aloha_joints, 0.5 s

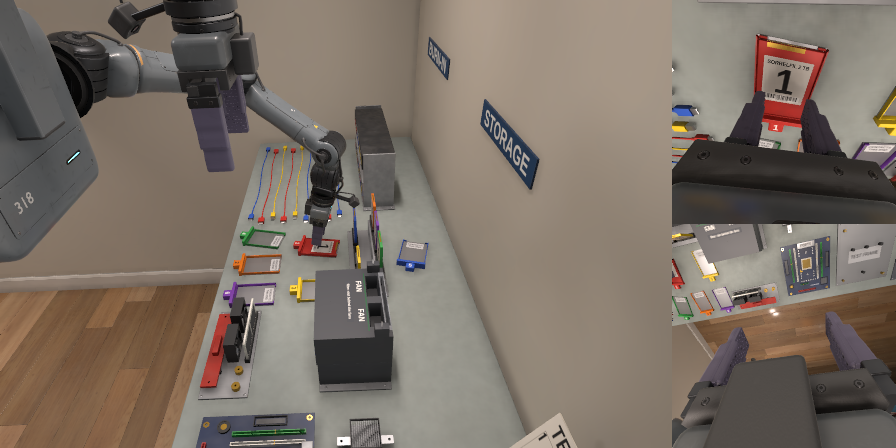R joints 167 13 -135 114 -39 60 -172, 382 -89 599, 0 0 -100, 0 -100 0, 94. L joints 68 49 -107 66 -62 1 -81, 440 451 50, -16 4 -99, -17 -99 -1, 44. Torso joints 683. Base. Camera 511 -560 806, -1 82 -58, 100 -1 -4
[1.179, 0.857, -1.870, 1.147, -1.090, 0.014, -1.409, 0.46, 2.923, 0.234, -2.362, 1.990, -0.686, 1.053, -3.006, 1.00, 0.683, 0.000, 0.000, 0.000]

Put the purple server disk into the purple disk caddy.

[1.137, 1.224, -1.775, 1.738, -0.497, -0.445, -1.376, 0.87, 2.923, 0.233, -2.363, 1.990, -0.687, 1.053, -3.007, 1.00, 0.683, 0.000, 0.000, 0.000]
